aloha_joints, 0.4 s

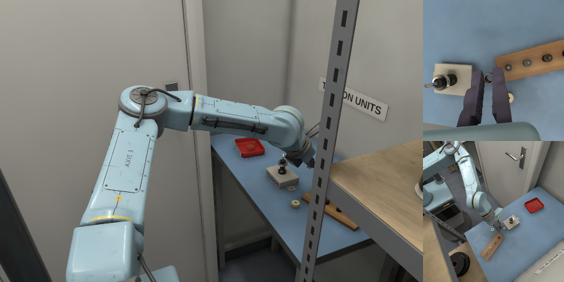R joints -77 73 -77 98 88 51 122, 615 343 122, 61 14 -78, 23 -97 0, 12. Torso joints 524. Camera 126 -249 609, 28 83 -49, 94 -35 -5
[-1.341, 1.277, -1.341, 1.707, 1.536, 0.893, 2.130, 0.16, 0.524]

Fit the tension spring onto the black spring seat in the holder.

[-1.405, 1.234, -1.303, 1.643, 1.541, 0.917, 1.997, 0.00, 0.524]
